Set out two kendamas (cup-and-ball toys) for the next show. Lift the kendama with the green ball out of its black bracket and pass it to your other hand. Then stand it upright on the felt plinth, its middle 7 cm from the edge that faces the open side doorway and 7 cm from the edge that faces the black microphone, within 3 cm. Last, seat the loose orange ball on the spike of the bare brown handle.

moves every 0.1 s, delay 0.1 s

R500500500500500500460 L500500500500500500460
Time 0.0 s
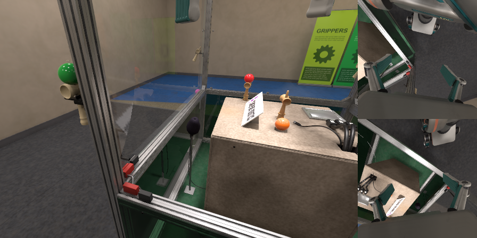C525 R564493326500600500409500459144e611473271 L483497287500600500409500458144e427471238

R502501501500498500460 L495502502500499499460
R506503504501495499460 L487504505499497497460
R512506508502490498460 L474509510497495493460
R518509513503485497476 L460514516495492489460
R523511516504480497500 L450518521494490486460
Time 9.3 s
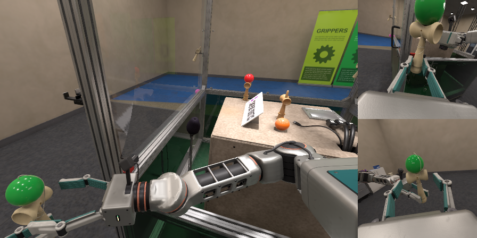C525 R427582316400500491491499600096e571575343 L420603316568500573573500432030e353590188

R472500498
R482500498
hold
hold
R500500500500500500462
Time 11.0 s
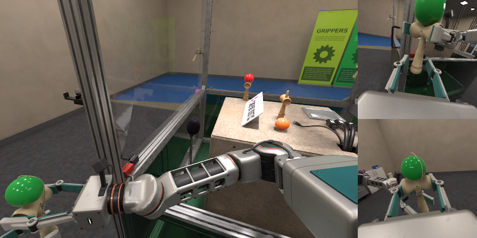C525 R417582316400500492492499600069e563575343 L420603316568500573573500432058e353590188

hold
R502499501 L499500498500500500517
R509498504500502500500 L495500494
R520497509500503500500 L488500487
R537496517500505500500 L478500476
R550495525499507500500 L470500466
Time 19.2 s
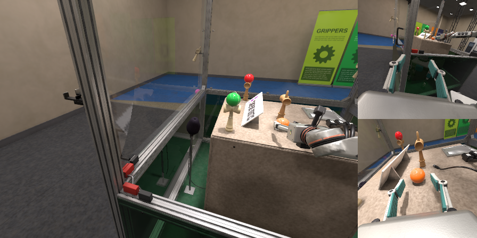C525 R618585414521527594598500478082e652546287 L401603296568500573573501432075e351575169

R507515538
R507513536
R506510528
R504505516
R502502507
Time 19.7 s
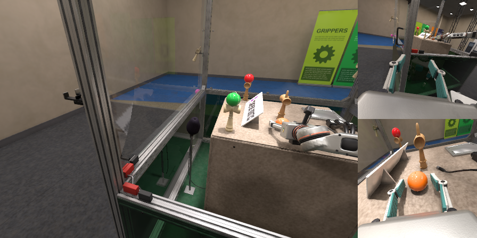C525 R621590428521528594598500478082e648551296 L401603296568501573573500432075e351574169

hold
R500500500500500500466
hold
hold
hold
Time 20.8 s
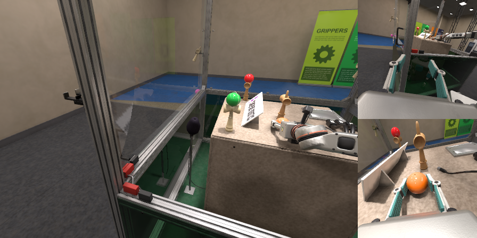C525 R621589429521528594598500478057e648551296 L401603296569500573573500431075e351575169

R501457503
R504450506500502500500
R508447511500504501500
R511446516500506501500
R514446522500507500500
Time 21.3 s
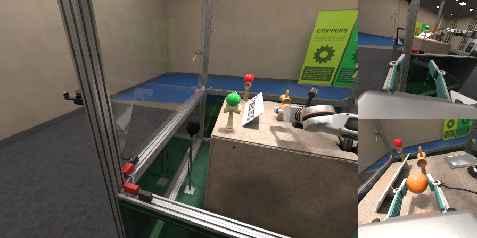C525 R623569432523528593597500476057e647550297 L401603296569500573573500431075e351575169

R518450528500508500500
R520456535500507500500
R521468543501506500500
R521480547e470505540
R517491541501502499500e474501532
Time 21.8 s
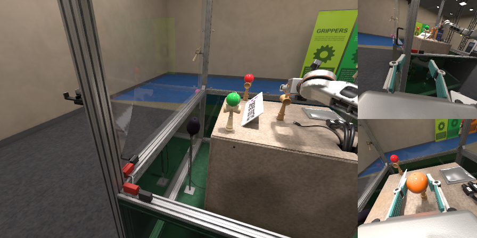C525 R632550447532529590594501466057e637553313 L401603296568500573573500432075e351575169

R512496531
R506498516
R503499507
R501500502
hold
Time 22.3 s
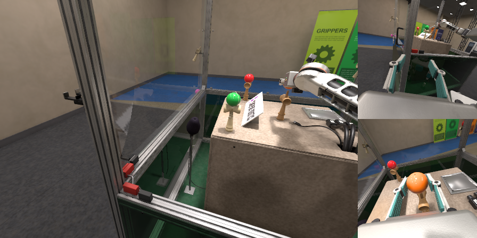C525 R636548457533528590594500465057e632553319 L401603296568500573573500432075e351574169

hold
R500503500
R500507499
R500512499
R500515499
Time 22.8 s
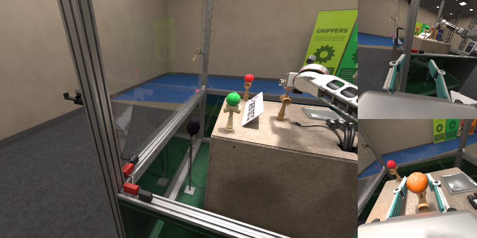C525 R636550457534528590594500465057e632553318 L402603296569500573573500431075e351574169

R500518500
R500519500
R500518499
R500516499
R500510500
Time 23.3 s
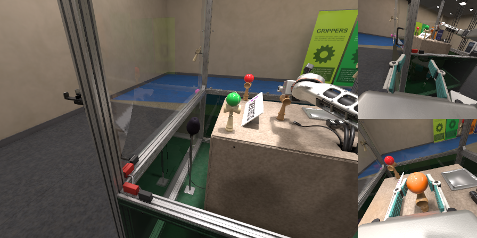C525 R636558457533528590594500465057e634555317 L402603296569500573573500431075e351574169

hold
hold
hold
R500500499500500500525
hold
hold
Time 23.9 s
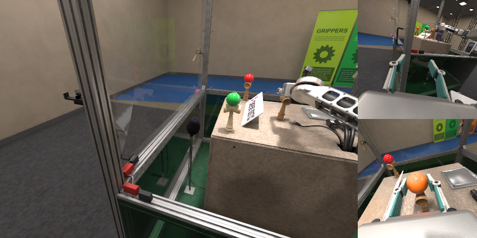C525 R636559457533528590594500465062e634555317 L402603296569500573573500431075e351574169

hold
R500500499500500500508
R498498493
R494495484
R489490469
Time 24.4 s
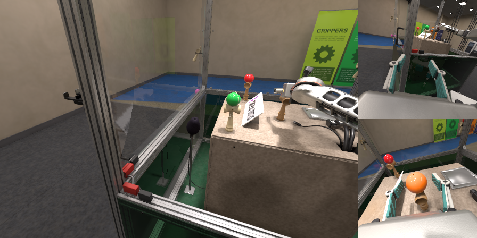C525 R635559455534528590594500465091e635555315 L402603296569500573573500431075e351574169

R484486457
R481484449
R480484448
R484487457
R489491469
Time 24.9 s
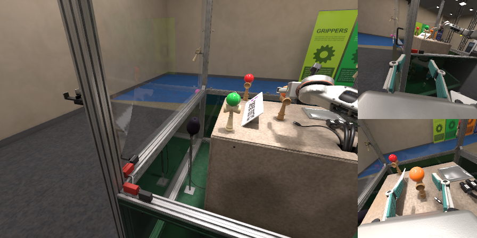C525 R629554438533527590594500465090e643551304 L402603296569500573573500431075e351574169

R494495483
hold
hold
hold
hold
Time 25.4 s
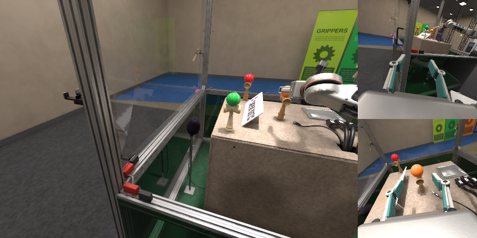C525 R626551430533528590594500465090e646549299 L402603296569500573573500431075e351574169

hold
hold
hold
hold
hold
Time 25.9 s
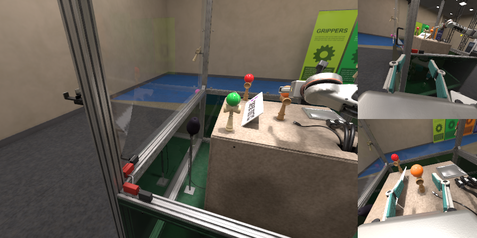C525 R626551430533528590594500465090e646549300 L402603296569500573573500431075e351574169

hold
hold
hold
hold
hold
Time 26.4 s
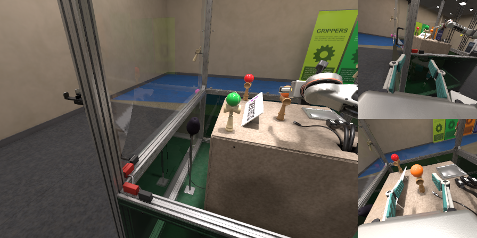C525 R626551430533528590594500465090e646549300 L402603296569500573573500431075e351574169

done
